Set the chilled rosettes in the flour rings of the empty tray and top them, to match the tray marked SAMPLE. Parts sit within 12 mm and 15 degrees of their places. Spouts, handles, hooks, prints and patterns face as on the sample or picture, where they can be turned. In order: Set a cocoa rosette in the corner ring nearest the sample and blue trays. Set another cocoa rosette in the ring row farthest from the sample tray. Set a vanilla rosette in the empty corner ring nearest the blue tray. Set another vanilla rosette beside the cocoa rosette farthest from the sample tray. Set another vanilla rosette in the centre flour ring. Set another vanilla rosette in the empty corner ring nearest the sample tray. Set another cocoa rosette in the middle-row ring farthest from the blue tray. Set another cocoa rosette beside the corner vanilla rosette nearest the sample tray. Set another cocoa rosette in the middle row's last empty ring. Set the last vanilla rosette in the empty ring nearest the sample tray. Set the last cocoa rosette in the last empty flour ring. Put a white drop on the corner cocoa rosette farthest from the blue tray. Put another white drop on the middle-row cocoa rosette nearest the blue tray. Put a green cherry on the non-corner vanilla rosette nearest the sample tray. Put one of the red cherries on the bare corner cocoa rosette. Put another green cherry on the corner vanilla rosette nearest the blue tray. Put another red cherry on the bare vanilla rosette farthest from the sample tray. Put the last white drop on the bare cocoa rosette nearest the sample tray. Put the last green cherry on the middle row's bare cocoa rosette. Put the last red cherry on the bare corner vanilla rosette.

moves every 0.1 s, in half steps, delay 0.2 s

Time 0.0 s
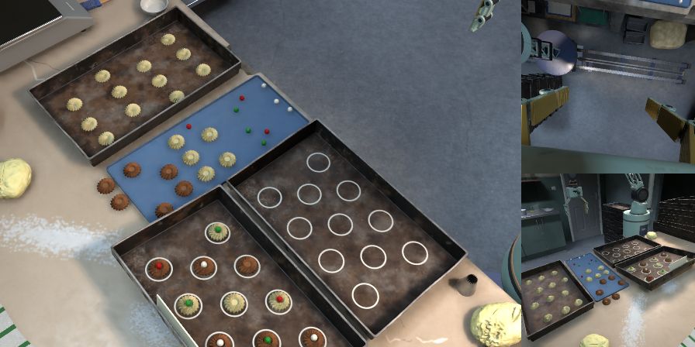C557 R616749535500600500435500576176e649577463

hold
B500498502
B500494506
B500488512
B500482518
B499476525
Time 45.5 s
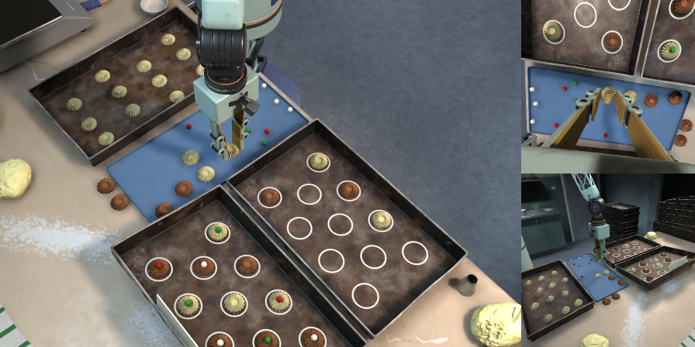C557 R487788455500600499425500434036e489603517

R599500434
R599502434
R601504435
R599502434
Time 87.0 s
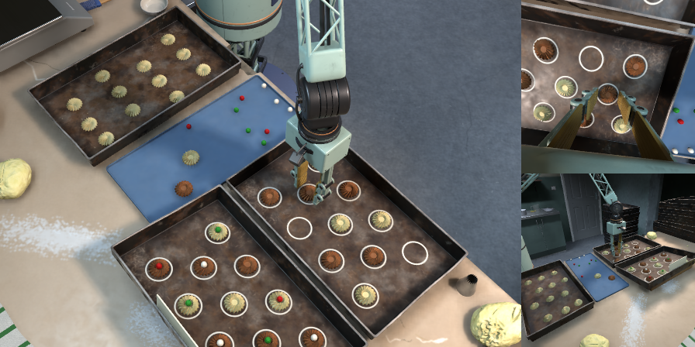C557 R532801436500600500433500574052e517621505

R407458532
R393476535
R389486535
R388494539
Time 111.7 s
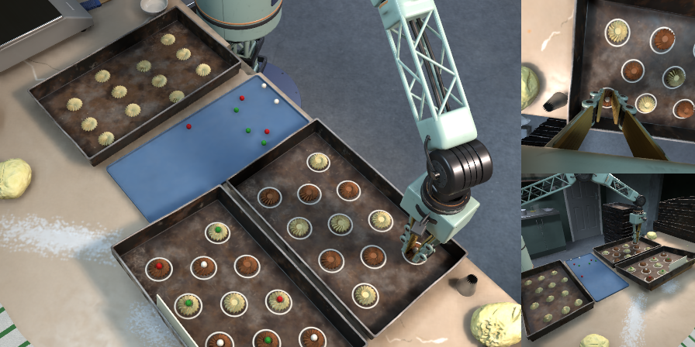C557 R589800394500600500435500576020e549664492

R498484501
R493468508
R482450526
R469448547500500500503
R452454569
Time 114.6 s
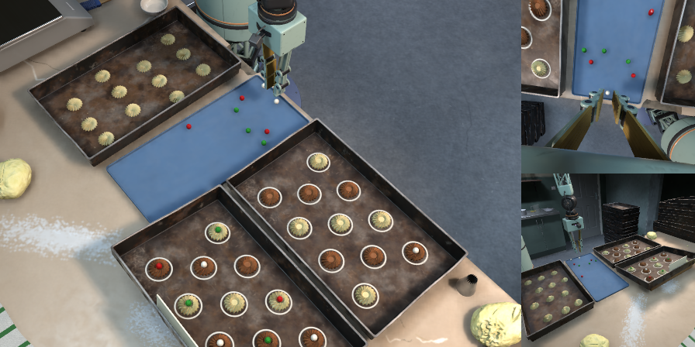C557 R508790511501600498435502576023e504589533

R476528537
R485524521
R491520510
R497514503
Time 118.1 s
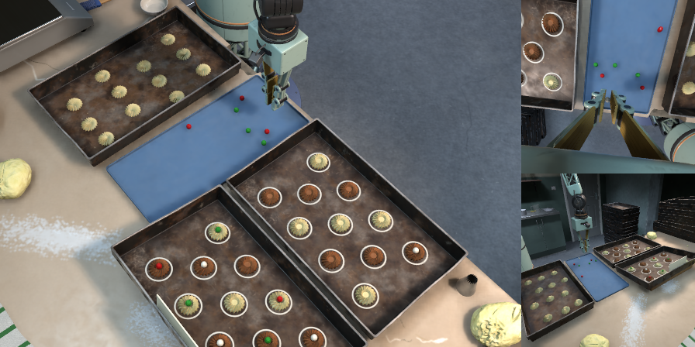C557 R512787487499600502436498577013e506593529

R537502386
R536504388
R536506388
R536514390
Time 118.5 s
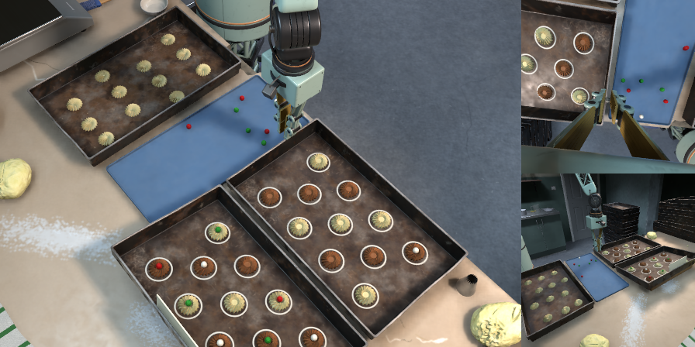C557 R519787467499600502436498577013e509599523

R534520395
R530528407
R526532422
R519538443
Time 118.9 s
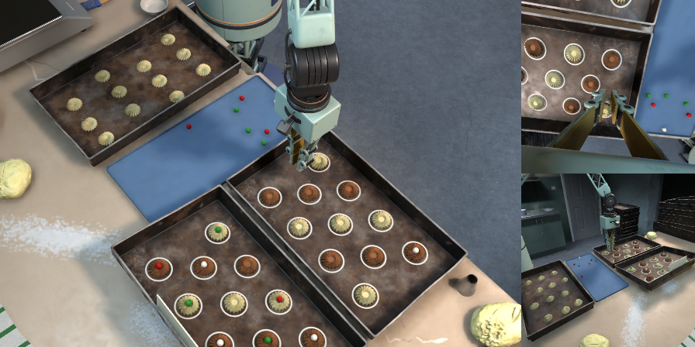C557 R526790445499600503436498577013e513609514

R513538464
R506532481
R503526490
R501516498
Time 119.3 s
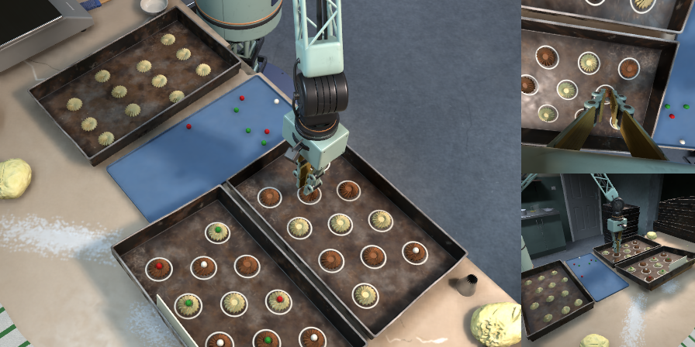C557 R530798434500600502436498577013e516621505

R500510500
hold
hold
hold
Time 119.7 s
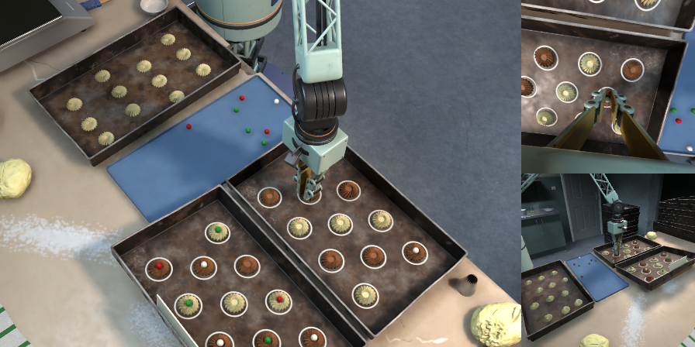C557 R530800434500600500436500577013e516622504

R500500500500500500507
hold
hold
hold
hold
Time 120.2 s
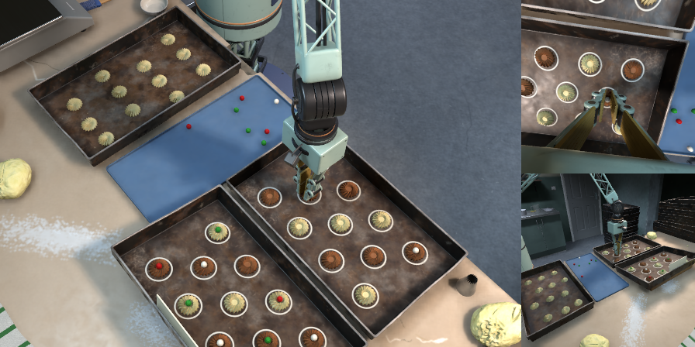C557 R530800434500600500436500577020e516622504

hold
R499486504
R493470508
R482456524
R469454541500500500503
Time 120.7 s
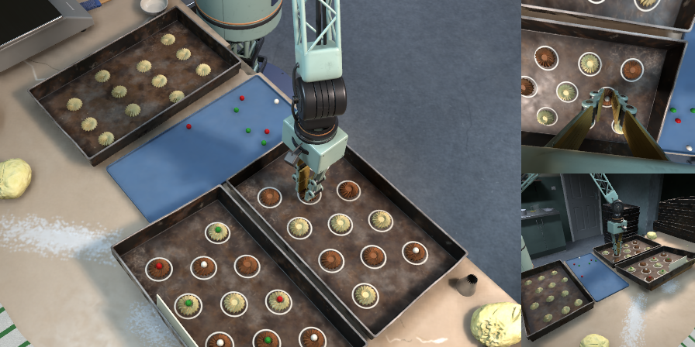C557 R529797434500600500436500577020e515620506

R454460561
R443468577
R437480585
R436490587
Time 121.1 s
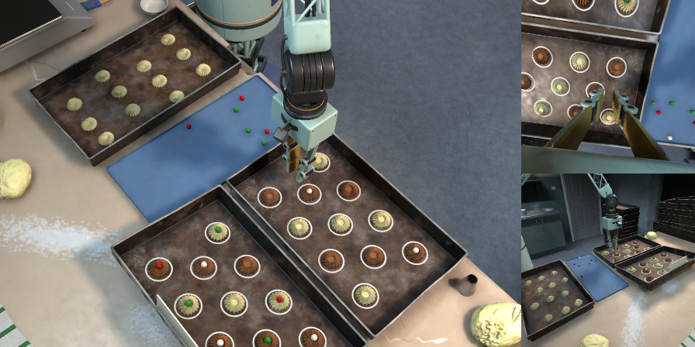C557 R522790444500600499436501577023e512611512

R433496589
R434502587
R437508585
R440512580
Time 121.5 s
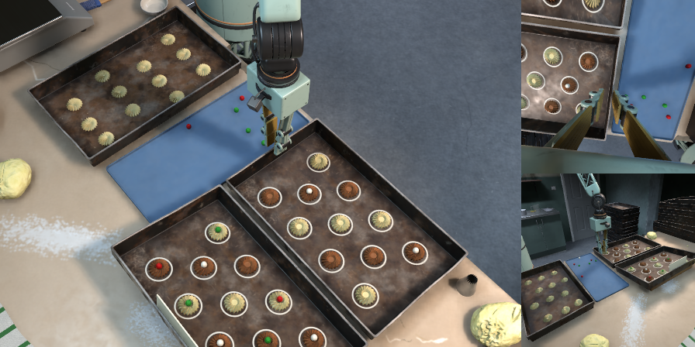C557 R507788464501600498436502577023e501599521

R448518570
R457522558
R469528541
R479528527
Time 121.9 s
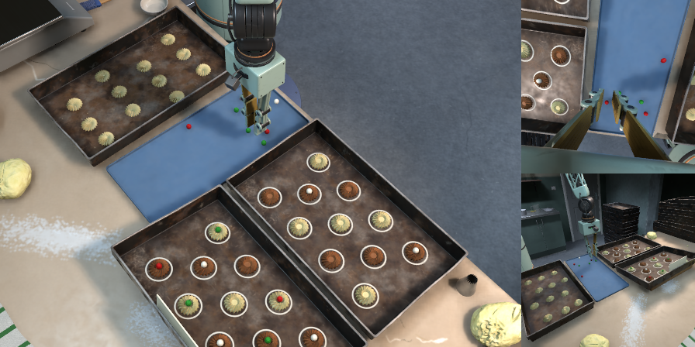C557 R496791479501600499436502577023e494597523

R490524514
R496518507
R497514503
R499508502
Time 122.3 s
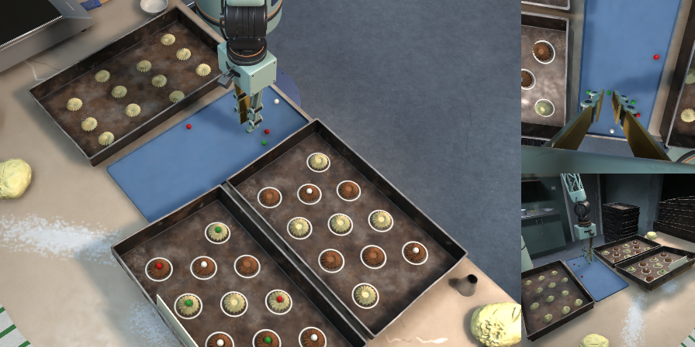C557 R494796482500600500436501577023e493599521

R500504500
hold
hold
hold
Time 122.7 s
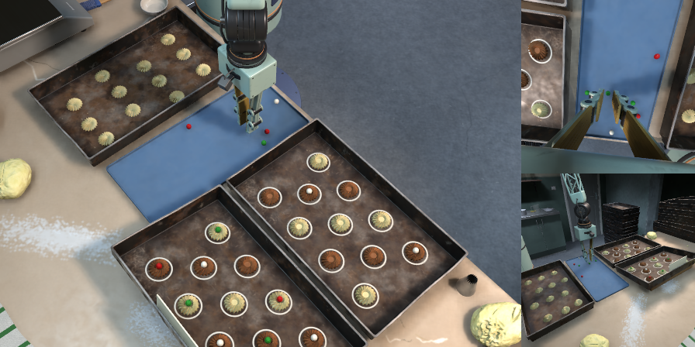C557 R493797483500600500436500577023e493600520

R500512500
R498526499
R499528498
R500520500
R502510501
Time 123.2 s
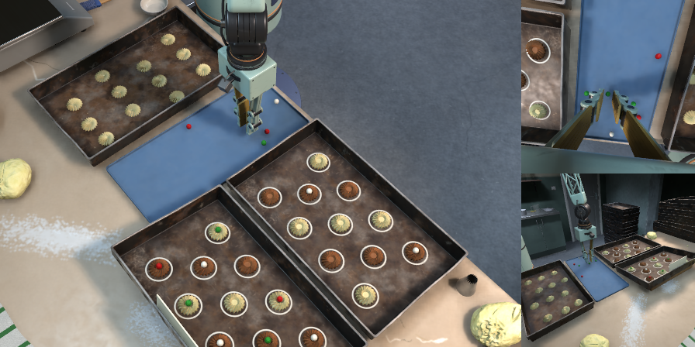C557 R493801483500600500436500577023e493604517

R500504500
hold
R500498500500500500489
R500500500
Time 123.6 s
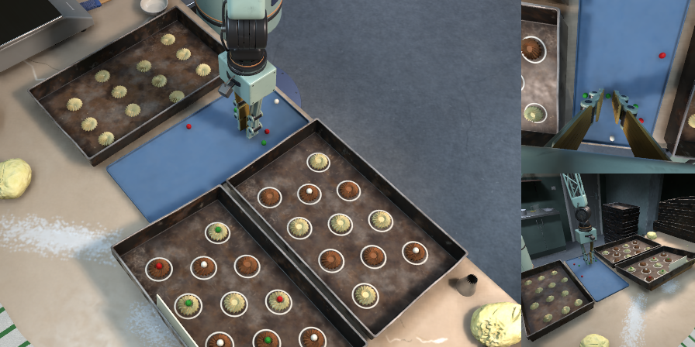C557 R493803482500600500436500577023e493605516

hold
hold
hold
hold
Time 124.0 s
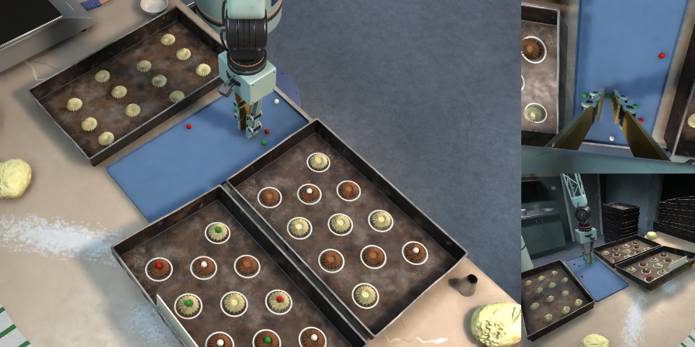C557 R493803483500600500436500577013e493605516

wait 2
R501484498
R504466493500498500500
R511446478500492500500
R519440458500486500500
R530446428500480500500
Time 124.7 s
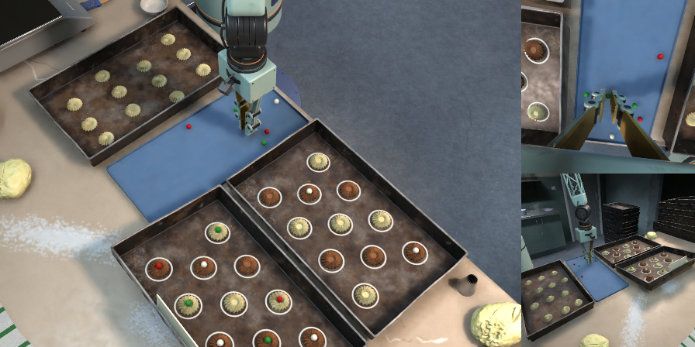C557 R494799482500600500435500576013e493602518

R542462408500476500500
R549482394500472500500
R550494392500470500500
R548500391498468499500
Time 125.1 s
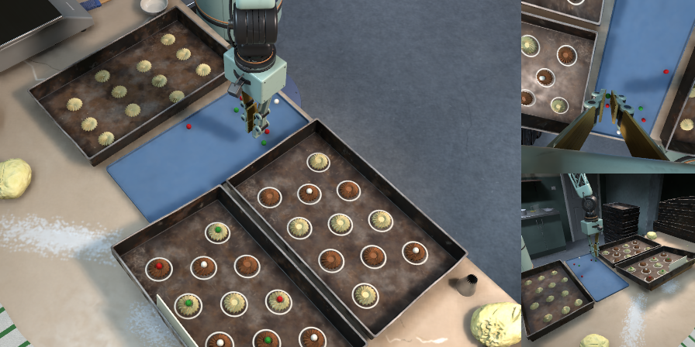C557 R501788466500600500425500566013e498600521

R548502389498468499500
R550504392496470499500
R550508392497470497500
R547514393497470497500
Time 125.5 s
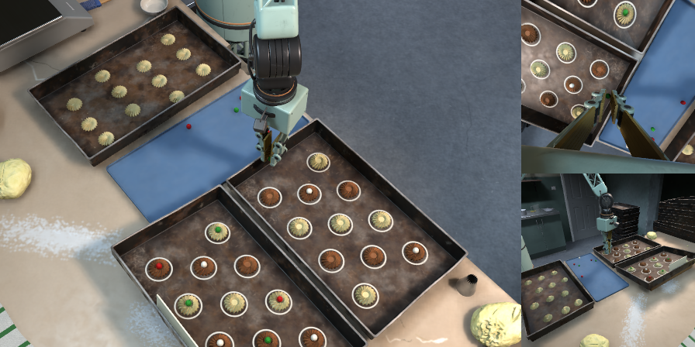C557 R510787444499600502412498547013e504610512

R544520396494470498500
R542528408494474498500
R536534423494478498500
R524540442494484498500
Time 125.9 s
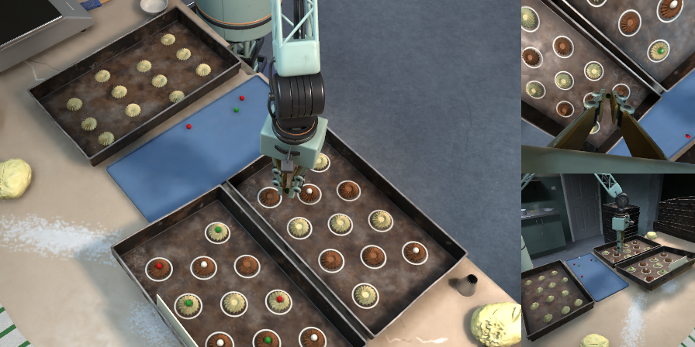C557 R520790423499600502404499528013e510623502

R515540463494490498500
R508532481
R505526491496498499500
R503516497
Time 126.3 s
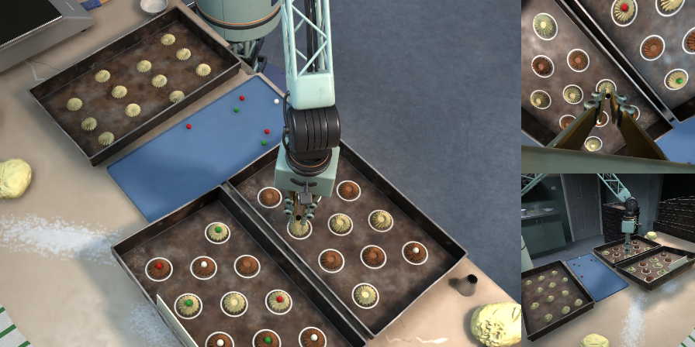C557 R524796413499600502402499518013e512632497

R501508498
R500504500
hold
hold
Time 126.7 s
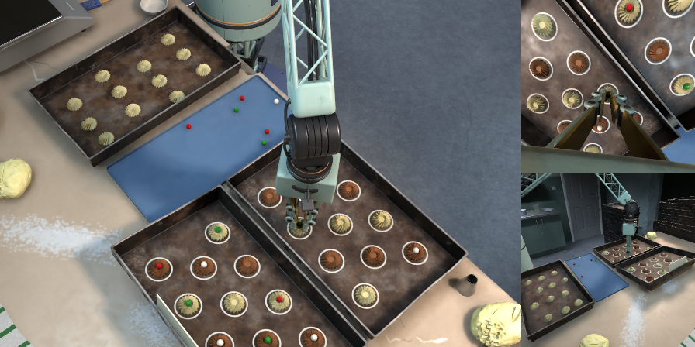C557 R525800411500600501402499517013e512634496

hold
R500500500500500500507
hold
hold
hold
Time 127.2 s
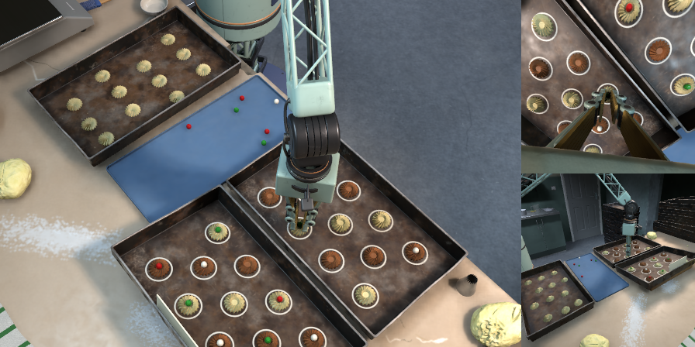C557 R525800411500600500402500517013e512634496

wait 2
R497486503
R491470510500498500500
R475454526500492500500
R458454542500488500503
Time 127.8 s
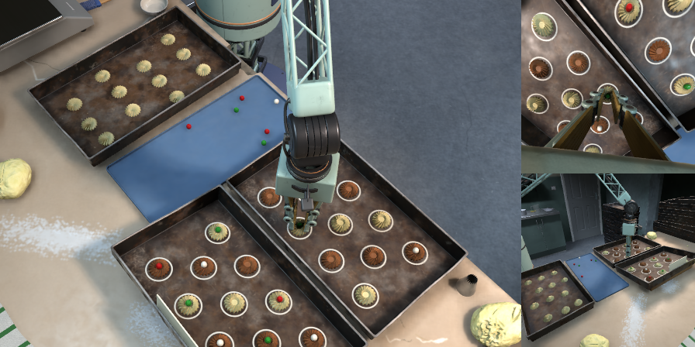C557 R525800412500600500402500517020e512633496

R440462561500484500500
R427470574502480501500
R423480581502478501500
R421488583504478501500
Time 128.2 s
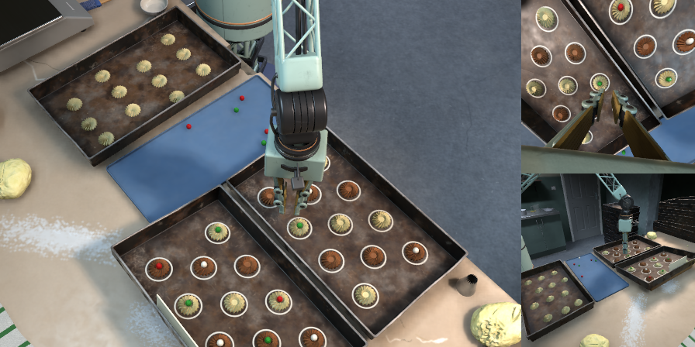C557 R515790422500600499400500508023e504618505

R420496584504478501500
R419498582504478501500
R421500583504478501500
R421500583504478501500
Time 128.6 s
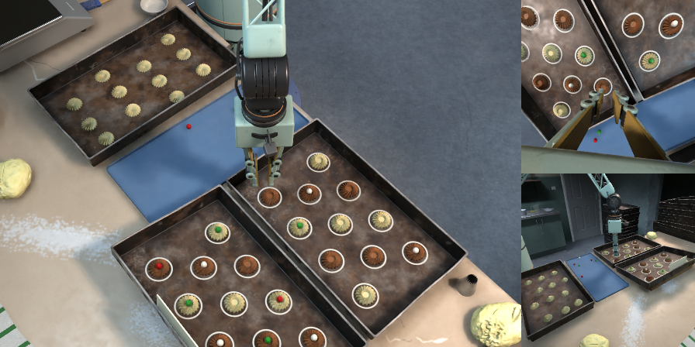C557 R499788439501600498400500492023e494608513

R420502584506478502500
R421500583505478504500
R421502583503478503500
R421504583503478503500
